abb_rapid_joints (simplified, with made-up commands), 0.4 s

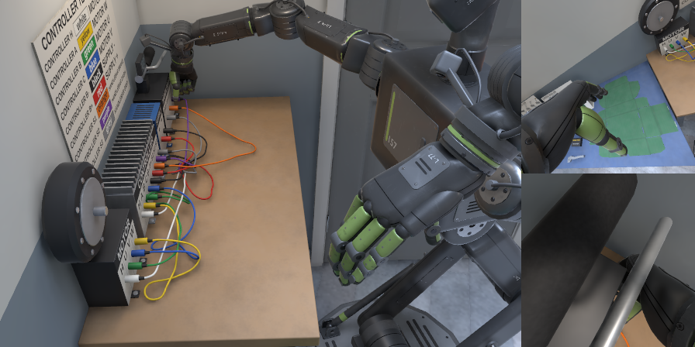R joints 104 68 -121 55 -90 70 -83, 485 -637 906, 27 34 -90, -21 -89 -40, 2, tips 13 34 106, 19 56 108, 7 45 62, -10 43 56, -22 42 51. L joints 22 120 19 116 117 -79 33, 327 334 1233, 0 0 -100, -100 0 0, 96, tips 15 12 123, 21 -106 124, 4 -106 125, -13 -107 122, -28 -104 102. Torso joints 394. Base. Camera 549 652 1634, -19 -76 -63, -97 26 -2
T_ROB_R: MoveAbsJ [103.8,68.3,-120.7,55.2,-89.9,70.0,-83.3], v10, fine, tool0;
T_ROB_R: g_MoveTo 1.5;
T_ROB_R: Set_thumb [13.3,34.2,106.0];
T_ROB_R: Set_index [19.0,56.2,108.3];
T_ROB_R: Set_middle [6.7,45.4,62.3];
T_ROB_R: Set_ring [-9.8,42.9,56.0];
T_ROB_R: Set_little [-22.0,42.2,50.8];
T_ROB_L: MoveAbsJ [22.4,120.1,19.0,116.5,117.3,-79.3,32.9], v10, fine, tool0;
T_ROB_L: g_MoveTo 96.0;
T_ROB_L: Set_thumb [15.0,12.0,123.1];
T_ROB_L: Set_index [21.1,-105.7,124.2];
T_ROB_L: Set_middle [4.0,-106.2,125.3];
T_ROB_L: Set_ring [-12.5,-106.9,121.5];
T_ROB_L: Set_little [-28.2,-104.4,102.2];
Set_torso [394.1];
Set_base [0.0,0.0,0.0];

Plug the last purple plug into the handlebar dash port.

T_ROB_R: MoveAbsJ [104.7,70.5,-120.6,58.3,-91.3,68.7,-84.5], v40, fine, tool0;
T_ROB_R: g_MoveTo 0.0;
T_ROB_R: Set_thumb [19.4,55.1,93.1];
T_ROB_R: Set_index [22.7,37.0,93.2];
T_ROB_R: Set_middle [6.7,45.4,62.2];
T_ROB_R: Set_ring [-10.0,42.7,56.0];
T_ROB_R: Set_little [-21.6,42.2,50.7];
T_ROB_L: Set_thumb [15.0,11.9,123.1];
Set_base [0.1,0.0,0.0];
